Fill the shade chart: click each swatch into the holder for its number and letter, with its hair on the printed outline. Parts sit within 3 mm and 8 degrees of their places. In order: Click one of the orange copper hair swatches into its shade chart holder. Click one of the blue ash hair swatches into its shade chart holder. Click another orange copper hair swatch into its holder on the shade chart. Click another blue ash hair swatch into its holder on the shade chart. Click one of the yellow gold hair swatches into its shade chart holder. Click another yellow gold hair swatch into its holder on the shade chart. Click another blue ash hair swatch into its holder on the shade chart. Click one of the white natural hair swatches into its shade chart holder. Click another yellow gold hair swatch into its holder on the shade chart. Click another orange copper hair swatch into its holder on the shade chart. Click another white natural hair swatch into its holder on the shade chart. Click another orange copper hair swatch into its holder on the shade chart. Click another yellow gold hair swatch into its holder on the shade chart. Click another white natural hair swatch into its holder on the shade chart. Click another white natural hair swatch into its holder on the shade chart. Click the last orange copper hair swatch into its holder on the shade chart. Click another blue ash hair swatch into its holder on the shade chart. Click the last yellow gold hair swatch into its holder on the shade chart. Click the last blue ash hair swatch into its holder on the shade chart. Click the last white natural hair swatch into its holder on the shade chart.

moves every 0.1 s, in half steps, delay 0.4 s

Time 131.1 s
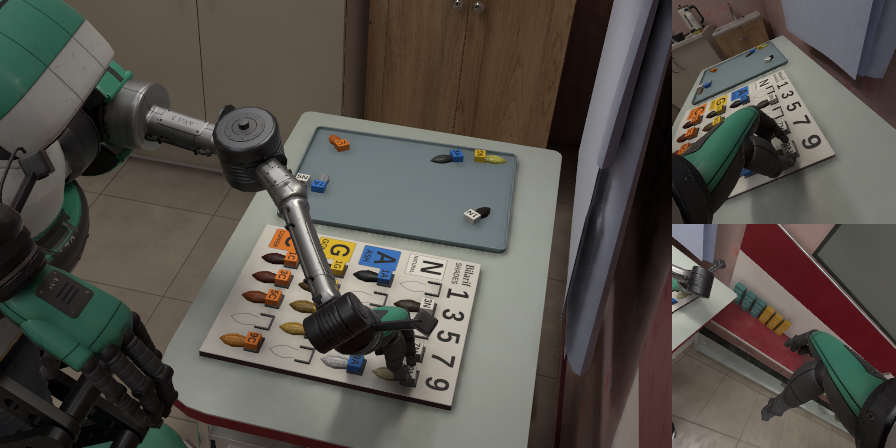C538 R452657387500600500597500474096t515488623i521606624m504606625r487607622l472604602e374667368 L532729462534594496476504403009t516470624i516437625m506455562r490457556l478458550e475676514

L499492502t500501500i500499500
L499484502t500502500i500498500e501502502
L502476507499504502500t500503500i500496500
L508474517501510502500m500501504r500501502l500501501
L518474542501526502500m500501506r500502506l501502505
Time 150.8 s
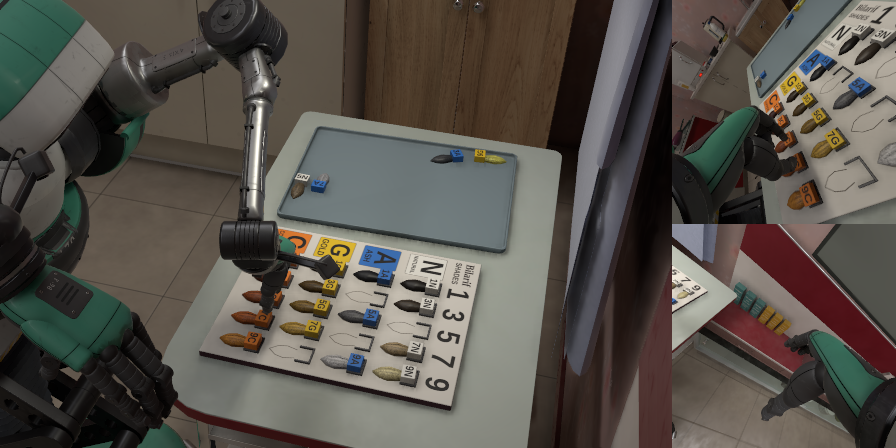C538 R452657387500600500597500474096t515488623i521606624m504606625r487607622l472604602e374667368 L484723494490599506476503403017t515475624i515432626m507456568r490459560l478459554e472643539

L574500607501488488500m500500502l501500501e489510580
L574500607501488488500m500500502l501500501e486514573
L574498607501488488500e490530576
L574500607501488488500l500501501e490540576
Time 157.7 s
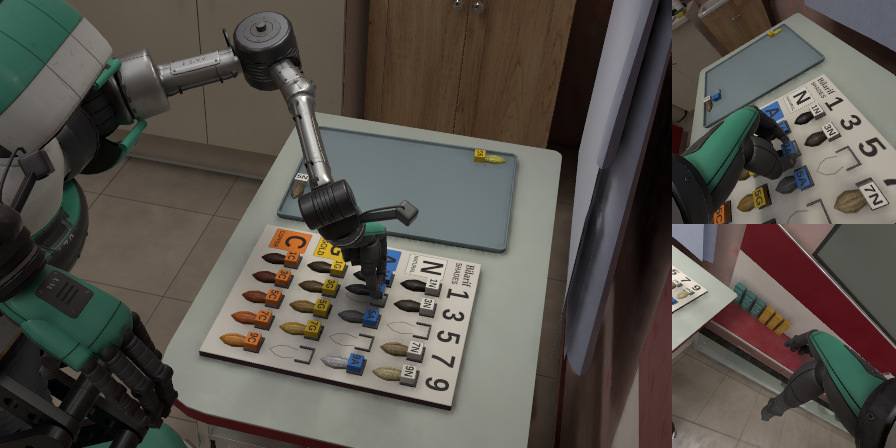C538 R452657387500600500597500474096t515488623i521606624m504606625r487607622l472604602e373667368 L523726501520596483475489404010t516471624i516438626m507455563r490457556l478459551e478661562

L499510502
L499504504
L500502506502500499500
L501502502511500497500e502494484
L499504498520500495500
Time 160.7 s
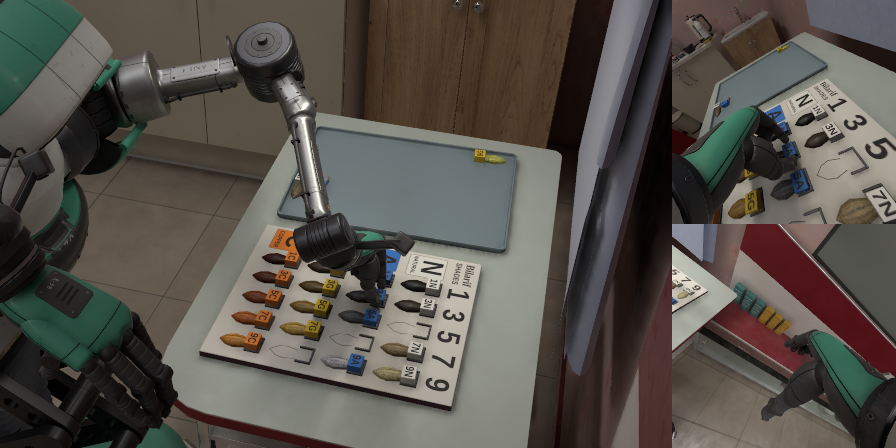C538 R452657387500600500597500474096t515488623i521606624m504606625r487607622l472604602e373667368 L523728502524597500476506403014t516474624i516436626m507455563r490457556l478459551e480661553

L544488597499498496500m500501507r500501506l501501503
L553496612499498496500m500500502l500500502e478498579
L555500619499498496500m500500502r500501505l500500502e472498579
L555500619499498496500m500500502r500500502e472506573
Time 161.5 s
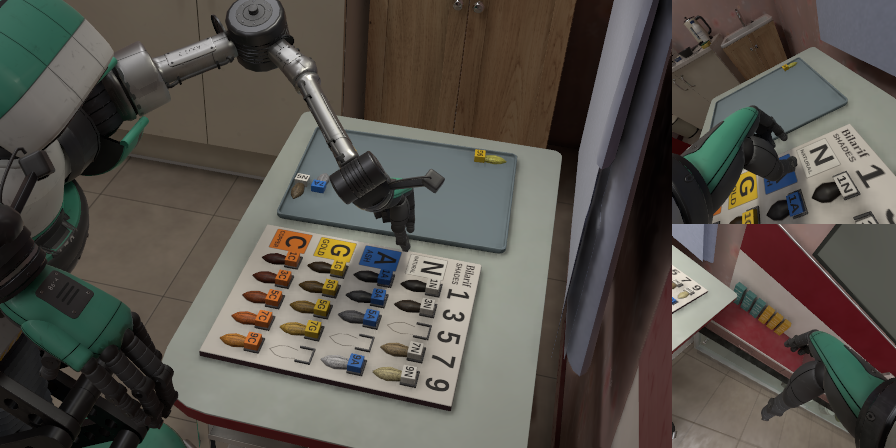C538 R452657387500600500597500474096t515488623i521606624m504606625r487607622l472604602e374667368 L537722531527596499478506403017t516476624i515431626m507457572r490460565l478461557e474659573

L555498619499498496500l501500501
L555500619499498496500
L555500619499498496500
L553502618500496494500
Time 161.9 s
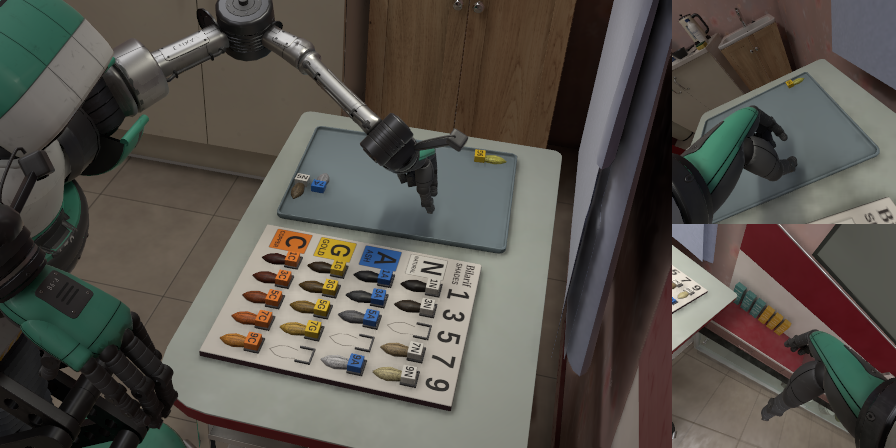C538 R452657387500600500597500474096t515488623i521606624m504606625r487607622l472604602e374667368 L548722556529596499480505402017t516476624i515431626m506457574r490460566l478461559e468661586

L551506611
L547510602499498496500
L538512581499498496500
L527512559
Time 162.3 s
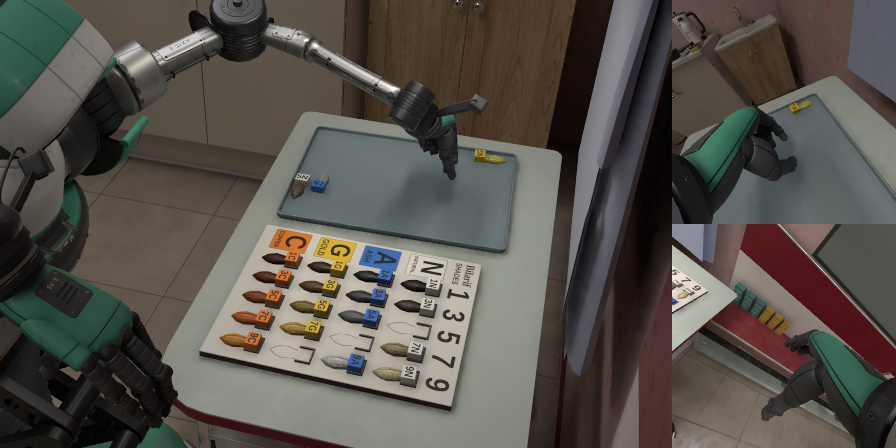C538 R452657387500600500597500474096t515488623i521606624m504606625r487607622l472604602e374667368 L560722581531595498481504402017t516476624i515431626m506457574r490460566l479461559e464665593

L518506532
L510502515
hold
hold
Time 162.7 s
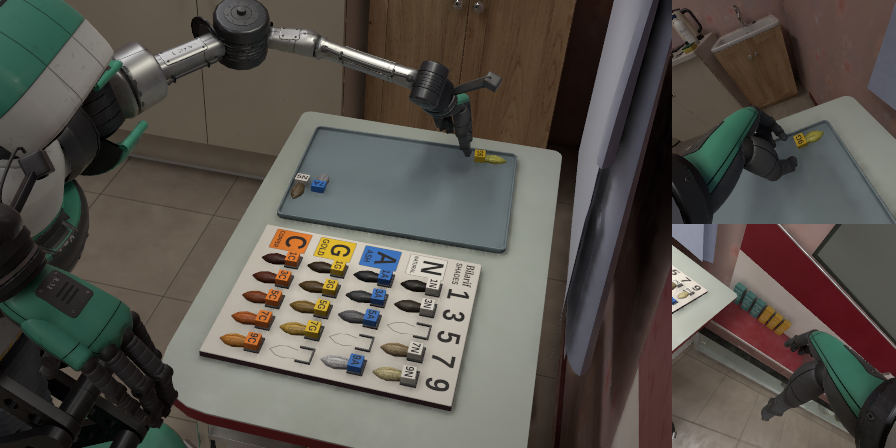C538 R452657387500600500597500474096t515488623i521606624m504606625r487607622l472604602e374667368 L569725601533594498483504402017t516476624i515431626m506457574r490460566l479461559e465669593

hold
hold
hold
hold
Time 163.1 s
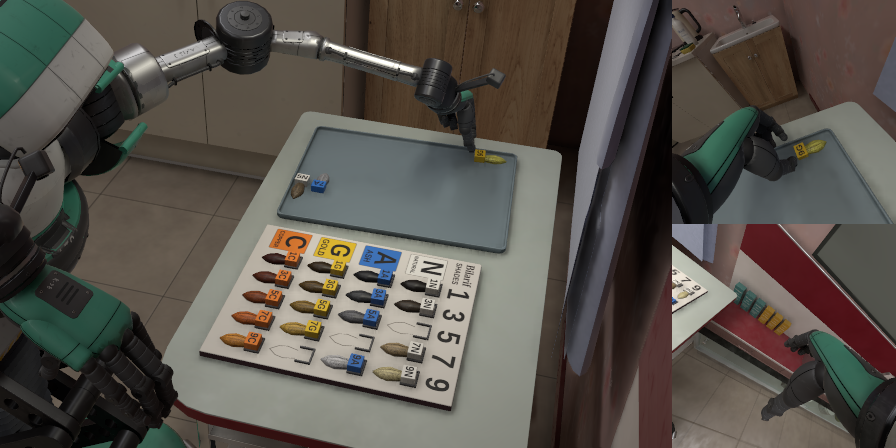C538 R452657387500600500597500474096t515488623i521606624m504606625r487607622l472604602e374667368 L571725604534594498483504402017t516476624i515431626m506457574r490460566l479461559e466671592

L519508497500498500500
L535518493
L531522492
L516518496
L504510499501500498500
L500506500
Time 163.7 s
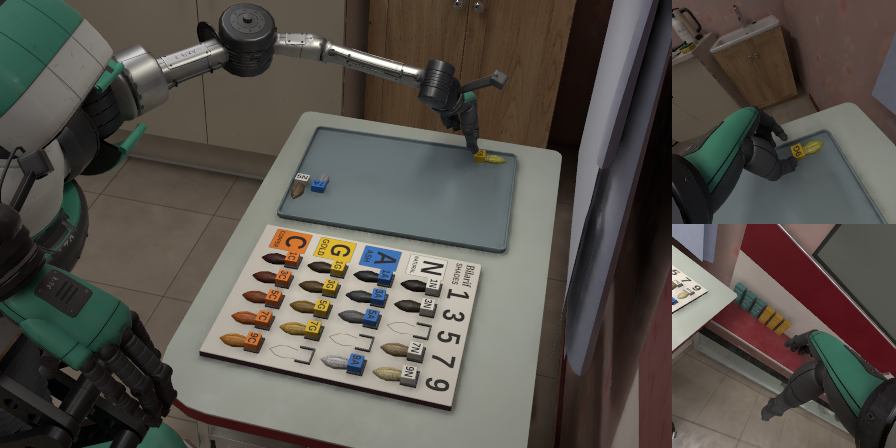C538 R452657387500600500597500474096t515488623i521606624m504606625r487607622l472604602e374667368 L573726604534594498484504401017t516476624i515431626m506457574r490460566l479461559e467671590

L499502498
L498500493
L496500491
L497500489
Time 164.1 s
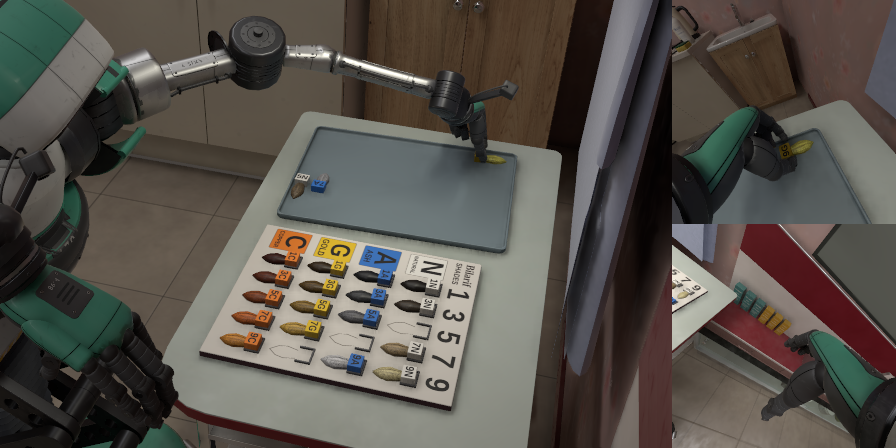C538 R452657387500600500597500474096t515488623i521606624m504606625r487607622l472604602e374667368 L577730603534594498484504401017t516476624i515431626m506457574r490460566l479461559e471674584

L499498489
L498498491i500501499
L496498499
L494498507
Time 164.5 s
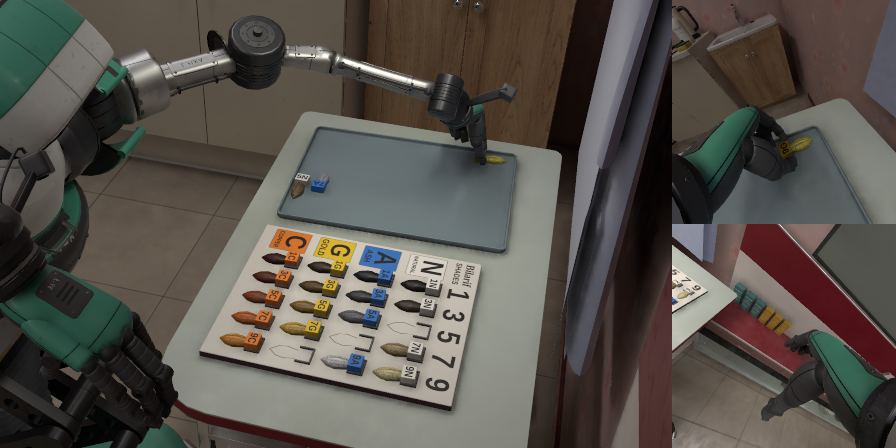C538 R452657387500600500597500474096t515488623i521606624m504606625r487607622l472604602e374667368 L576730601534594499484504401017t516476624i515430626m506457574r490460566l479461559e471674585

hold
L497498503
Le501492498
hold
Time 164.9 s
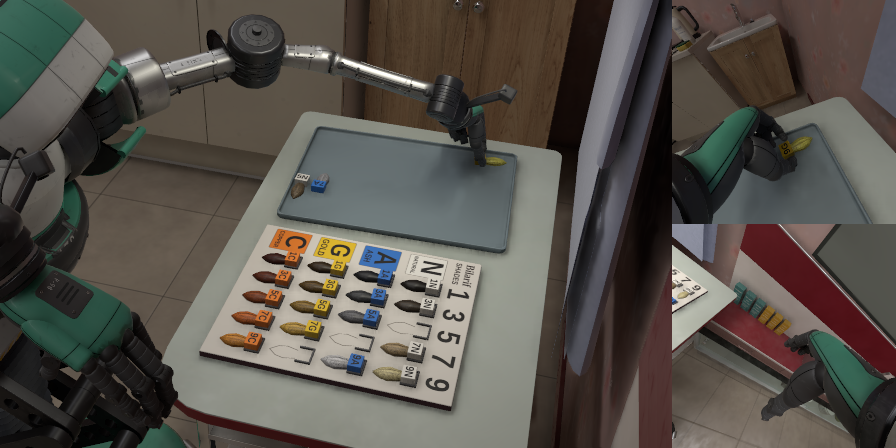C538 R452657387500600500597500474096t515488623i521606624m504606625r487607622l472604602e374667368 L576730600535594499484504401017t516476624i515431625m506457574r490460566l479461559e471673585

hold
hold
hold
L498504499500488500500
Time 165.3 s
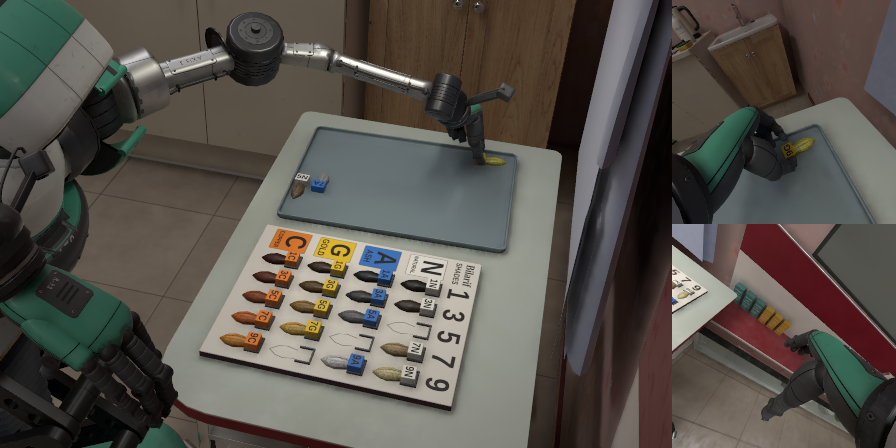C538 R452657387500600500597500474096t515488623i521606624m504606625r487607622l472604602e374667368 L575730601534594499484504401017t516476624i515431625m506457574r490460566l479461559e470673586

L498508499500478500500t500498500i500501500
L499508498500484500500t500495500i500503500
hold
Lt499496500i499503500
Lt500496500i500504500
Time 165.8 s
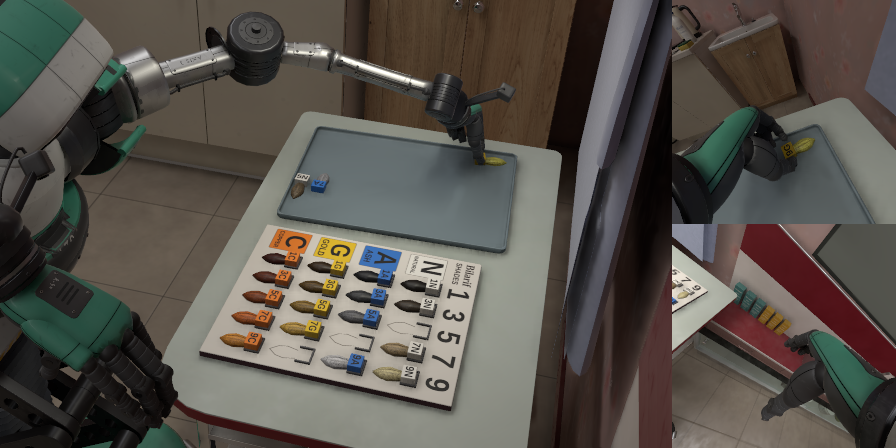C538 R452657387500600500597500474096t515488623i521606624m504606625r487607622l472604602e373667368 L575730601535594500487504401017t516476624i515431625m506457574r490460566l479461559e471673585

L500500500t500501500i500499500
L500498500t500493498i501507498m500500499r500500499l500500499
L500490500t501484495i502516495m500500497r500500497l500500497
L500478500t502478492i503521492
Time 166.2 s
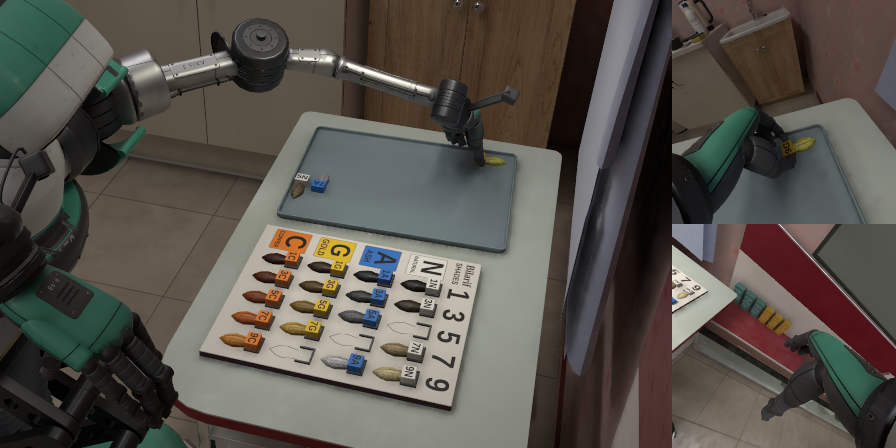C538 R452657387500600500597500474096t515488623i521606624m504606625r487607622l472604602e373667368 L575731601534594502494504400011t515471624i515433625m506457574r490460566l479461559e473674582

L495466495500504500500i503520493m500500497r500500497l501500497
L490458485500512500500m500500497r500500497
L475462464498528501500m500500497l500499498
L460472440498548501500i503520493m500500497r500500497l500500498
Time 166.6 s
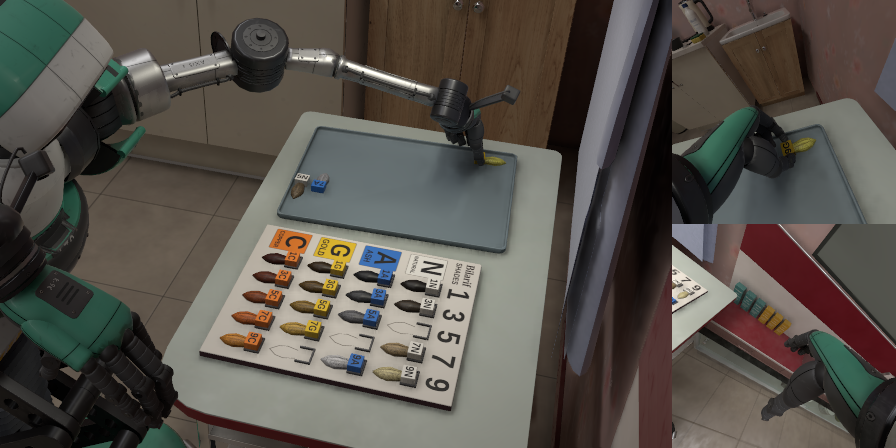C538 R452657387500600500597500474096t515488623i521606624m504606625r487607622l472604602e373667368 L575731601534594502494504400009t515470624i515435625m506457573r490460565l479461558e473673582

L446484417496566501500e430486582
L437494402496576501500m500500497r500500497l500499498
L433500395495580503500
L434500393495582503500m500500497r499499498l500499498
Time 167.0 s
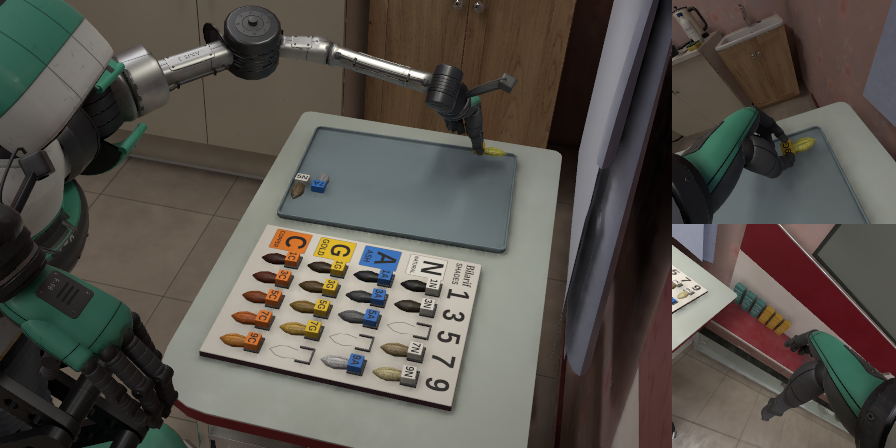C538 R452657387500600500597500474096t515488623i521606624m504606625r487607622l472604602e373667368 L573723597534594498484504401008t515469624i515436625m506457569r491460561l479460555e468669588

L434500393496584505500
L434500393496584505500m500499498l500499499
L434500391496584505500r500499499
L437500390496584505500
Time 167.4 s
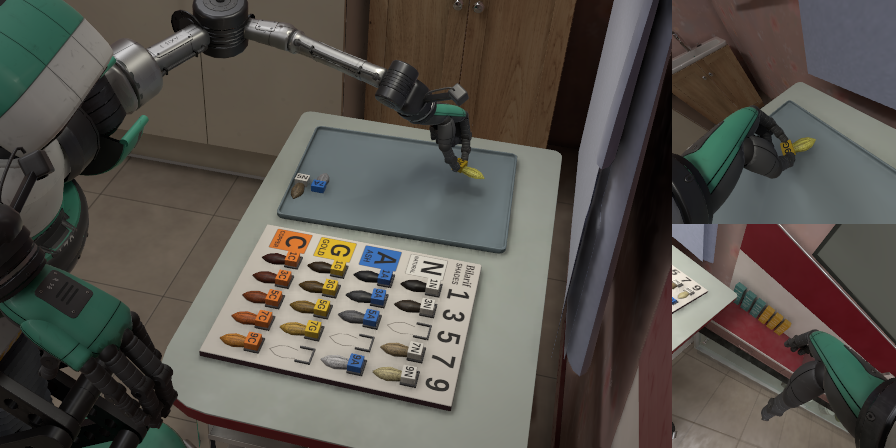C538 R452657387500600500597500474096t515488623i521606624m504606625r487607622l472604602e374667368 L560721577528594480438502422008t515469624i515436625m506457565r491460558l479459552e454669604

L437500390496584505500e507492498
L437500388499582504500m500499500r500498499e518486488
L435498387499582504500e531488477
L434502385498584506500e544486468
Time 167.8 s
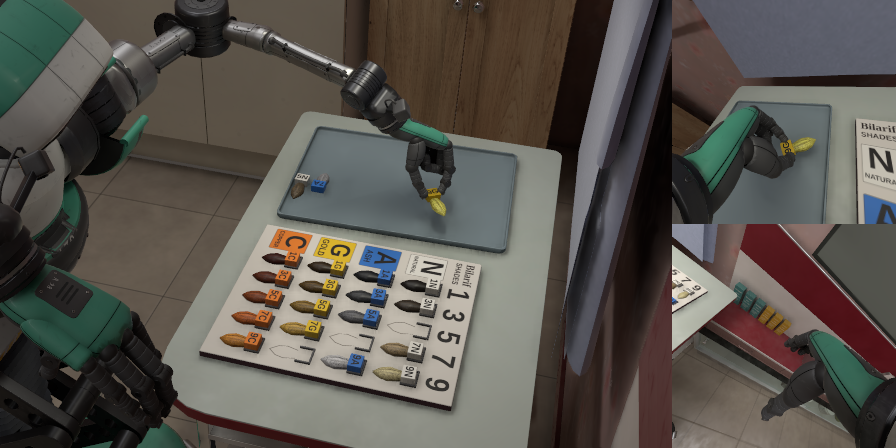C538 R452657387500600500597500474096t515488623i521606624m504606625r487607622l472604602e374667368 L546721554509594468405499470008t515469624i515436625m506456563r490459557l478458551e446673609

L436500385498584506500
L436500383501582504500
L434500383501582502500
L433500382501582502500e569492421
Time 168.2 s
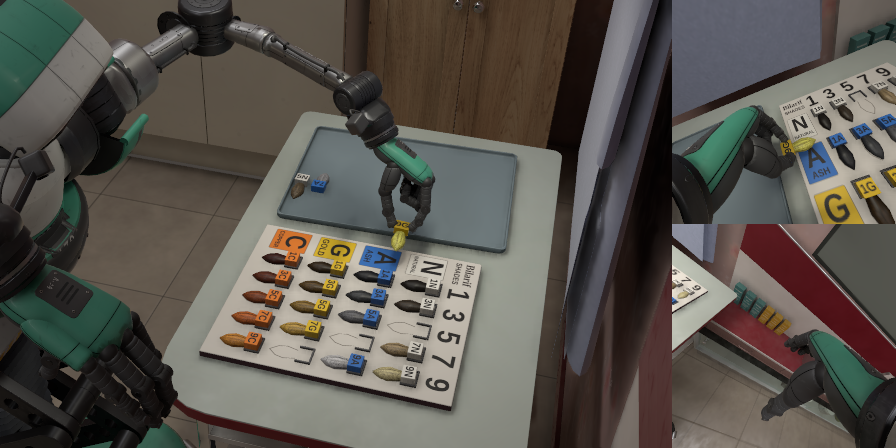C538 R452657387500600500597500474096t515488623i521606624m504606625r487607622l472604602e374667368 L531721531487594469404496529008t515469624i515436625m506455562r490457556l478458551e449671607

L431502382501582502500e571494405
L431502382501582502500e569500392
L432510390501578502500e559508390
L440512401502570501500e546510390
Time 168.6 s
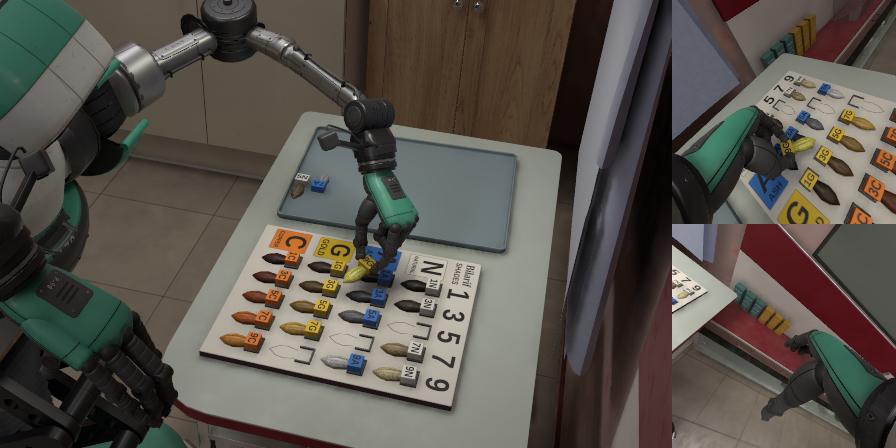C538 R452657387500600500597500474096t515488623i521606624m504606625r487607622l472604602e374667368 L517721507470594485437492578008t515469624i515436625m506455562r490457556l478458551e462669596

L451516420502556501500e532514405
L462514440500540500500e520510427
L476512467500524500500e510506457
L490506485500512500500e503504480
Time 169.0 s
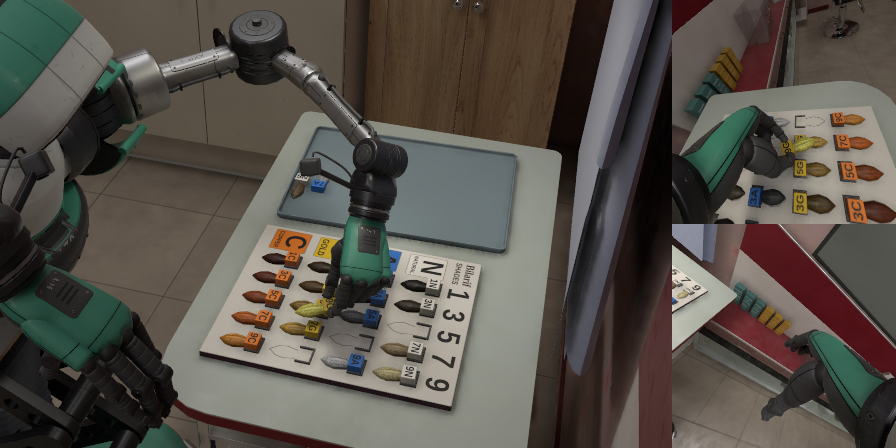C538 R452657387500600500597500474096t515488623i521606624m504606625r487607622l472604602e374667368 L503722484465594507492490599008t515469624i515436625m506455562r490457556l478458551e475668575

Le502504492
L500500500
hold
hold
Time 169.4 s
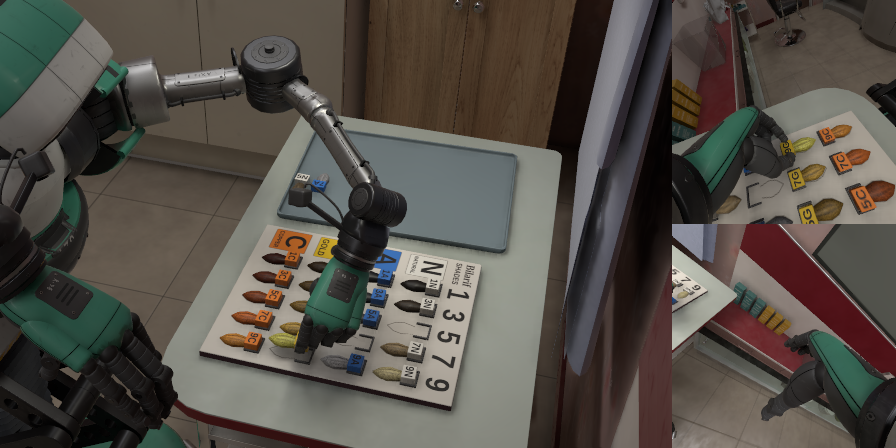C538 R452657387500600500597500474096t515488623i521606624m504606625r487607622l472604602e374667368 L495725472469593519523488597008t515469624i515436625m506455562r490457556l478458551e480670559

hold
L501508502499498502500
L503516503499498504500
L501516502
L500510500
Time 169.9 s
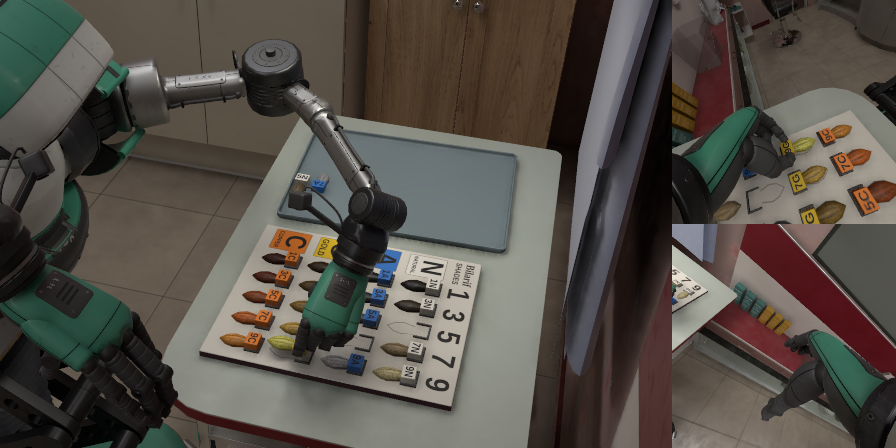C538 R452657387500600500597500474096t515488623i521606624m504606625r487607622l472604602e374667368 L495726471470593519525488596008t515469624i515436625m506455562r490457556l478458551e481671558

L499504498
L497502495498500499500
L499502498489500503500
L501504502480500505500
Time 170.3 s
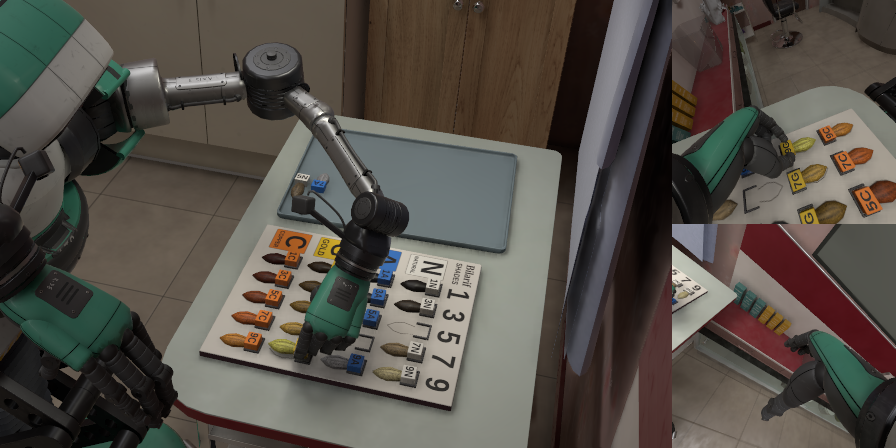C538 R452657387500600500597500474096t515488623i521606624m504606625r487607622l472604602e374667368 L495728471468593518524489596008t515469624i515436625m506455562r490457556l478458551e481672558

L505506505479498507500
L503508505482498505500
L501514504
L497520503
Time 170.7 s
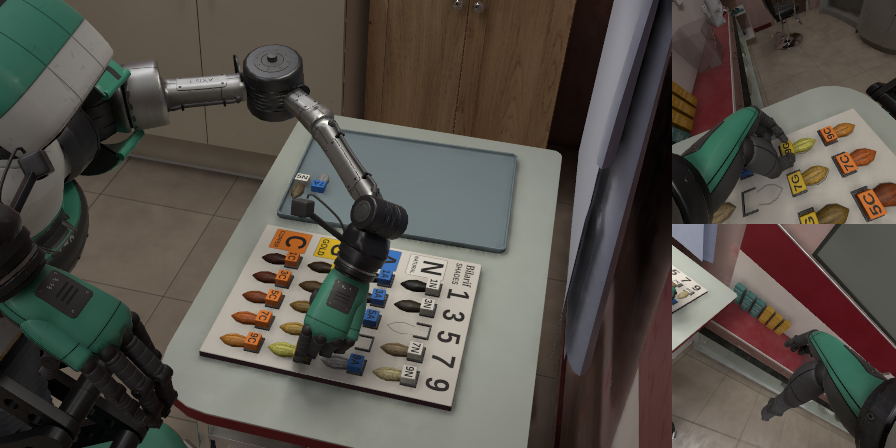C538 R452657387500600500597500474096t515488623i521606624m504606625r487607622l472604602e374667368 L495729471467593516525492597009t515469624i515436625m506455562r490457556l478458551e481674559

L495522503
hold
L498510501
L499500502e501492498
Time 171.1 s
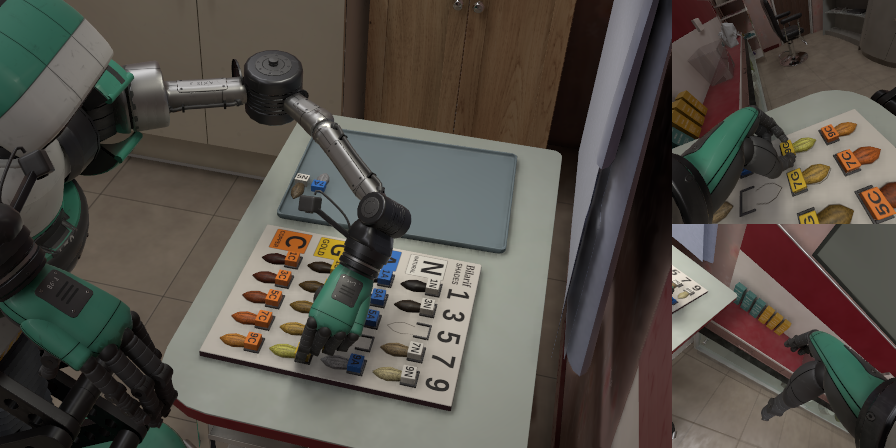C538 R452657387500600500597500474096t515488623i521606624m504606625r487607622l472604602e374667368 L495730471464593504524505597009t516469624i515436625m506455562r490457556l478458551e480678563

L502496501
L502494501
L502494501
hold
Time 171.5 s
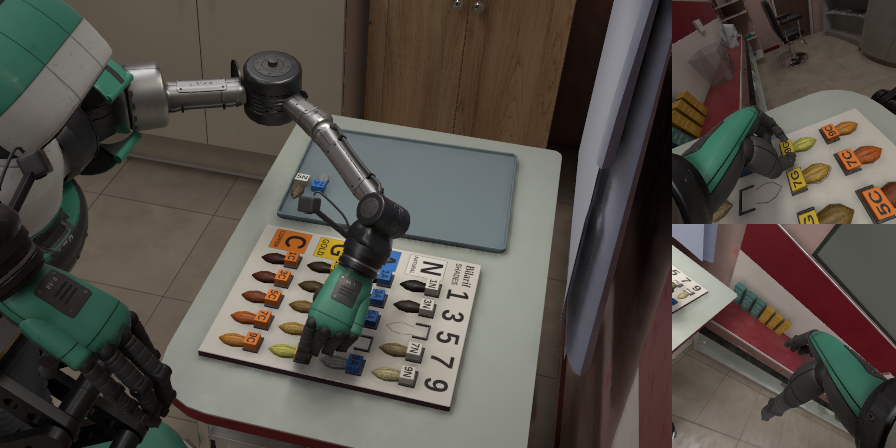C538 R452657387500600500597500474096t515488623i521606624m504606625r487607622l472604602e373667368 L495730471464593504524505597009t516469623i515436625m506455562r490457556l478458551e480678564

hold
L502498501t501489497i502511497
Lt500499500i500500501
Lt500501500i500499500
L500496500t500501500i500499500
L500492500t500502499i500499499
L499484502t500502500
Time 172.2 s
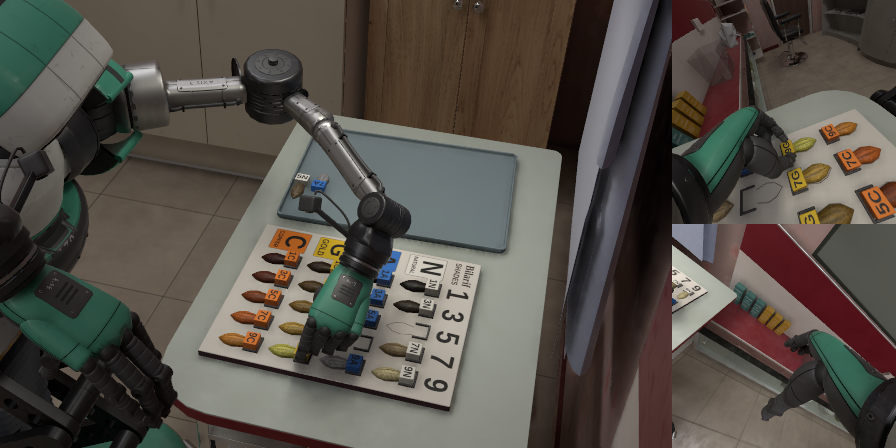C538 R452657387500600500597500474096t515488623i521606624m504606625r487607622l472604602e373667368 L495730471464593504524505597009t516469624i515435625m506455562r490457556l478458551e480678563

L500476508500498500500t500501500
L499470518498494499500t500502500m500501505r500501502l500500502
L502474546499482498500t500502501i500499501m500501506r500502506l501502505
L504480578499470496500t500502501m500501504r500502504l500501503e464480596
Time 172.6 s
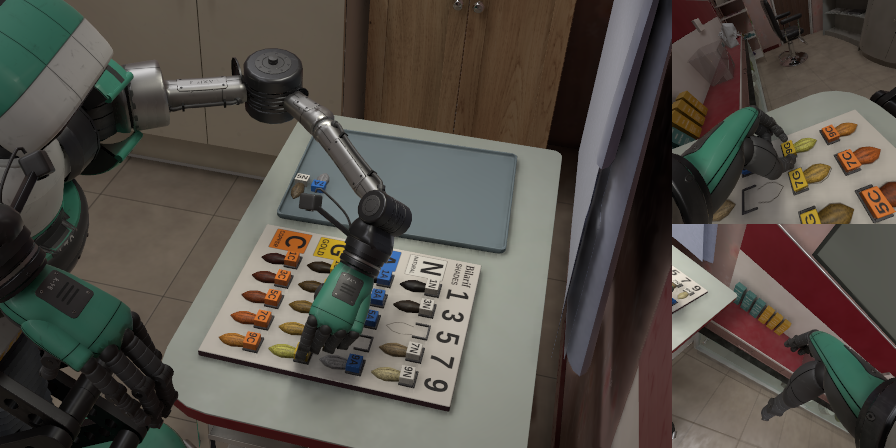C538 R452657387500600500597500474096t515488623i521606624m504606625r487607622l472604602e373667368 L496728472464593504524505597013t515472623i515433625m506455563r490457556l478458551e480677564

L503488604500460494500m500502504r500503504l500502505e442480621
L503494619502452492500t500501500m500502504r500502504e421490632
L503498627502448492500l501501503e406500624
L505498628502448492500m500500502l501500502
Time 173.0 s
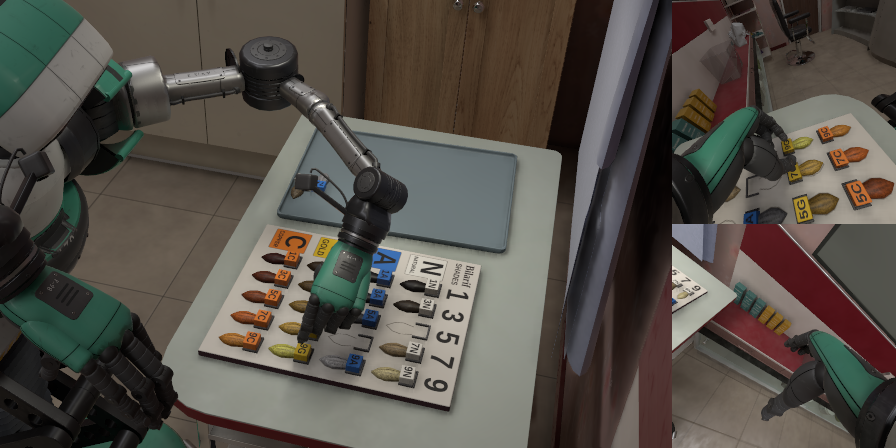C538 R452657386500600500597500474096t515488623i521606624m504606625r487607622l472604602e373667368 L496723478465594500515505599015t515474624i515431625m506456567r490458560l479459554e478675570

L503498627504450493500m500499502r500499502
L503498627504450493500
L503498627506450493500
L505498628505448495500m500499501
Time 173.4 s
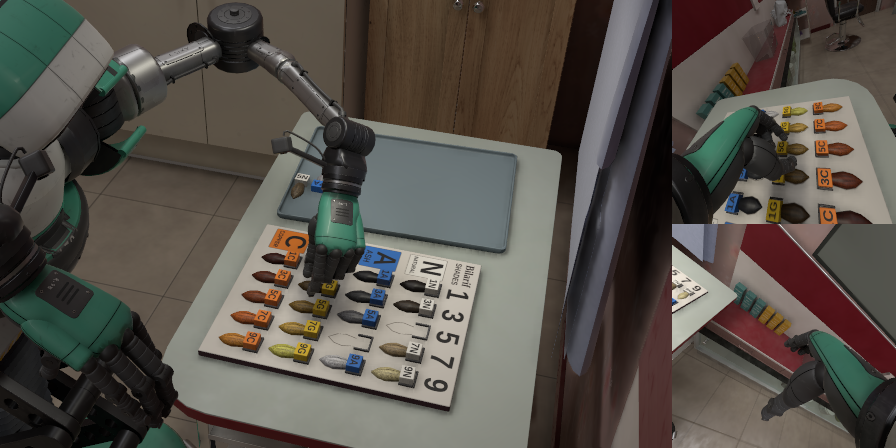C538 R452657387500600500597500474096t515488623i521606624m504606625r487607622l472604602e374667368 L497722502473596489480505598015t515475624i515431626m506458571r490461564l479461558e462673596

L505500628507448496500m500499501
L503500627507450496500m500499501e388528523
L503500627508450494500e397528513
L503502625509450496500e408526504
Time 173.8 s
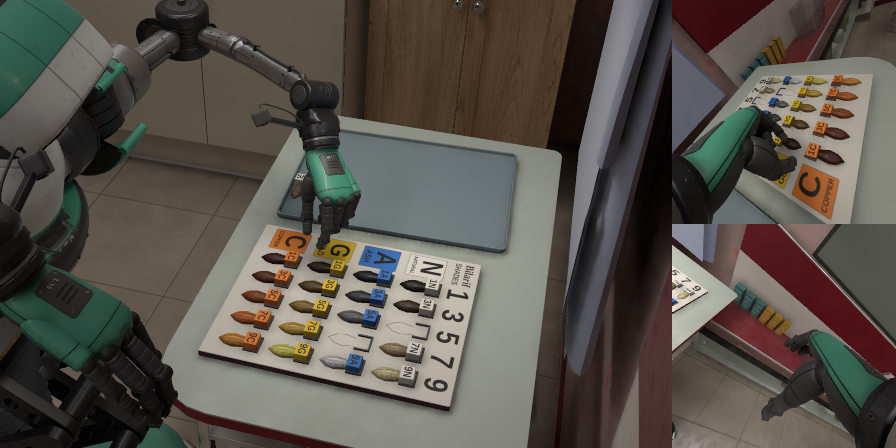C538 R452657387500600500597500474096t515488623i521606624m504606625r487607622l472604602e374667368 L498722528483597483446506584016t515475624i515431626m506457573r490460566l479461559e437678614

L503504619509452496500e419516499
L503512611509456498500e437510495
L503512588507464498500e452504495
L503512565506472500500e470504496
